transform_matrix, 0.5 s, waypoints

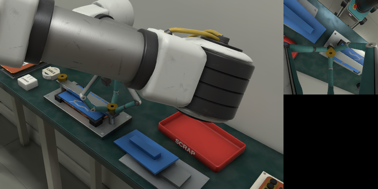R 450 -102 40, 0 1 -100, -10 99 0, 24, tips 0 -18 166, 16 9 167, -16 9 166. Base. Camera -36 -615 623, 62 53 -58, 68 -73 6
matrix: -0.995 -0.104 0.001 0.450 -0.104 0.995 0.005 -0.102 -0.001 0.005 -1.000 0.040; gripper: 0.024; thumb: 0.000 -0.018 0.166; index: 0.016 0.009 0.167; middle: -0.016 0.009 0.166
base: 0.000 0.000 0.000

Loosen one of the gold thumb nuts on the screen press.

matrix: -0.098 -0.995 -0.003 0.450 -0.995 0.098 -0.002 -0.101 0.002 0.003 -1.000 0.041; gripper: 0.009; thumb: 0.000 -0.012 0.163; index: 0.008 0.004 0.163; middle: -0.007 0.006 0.162
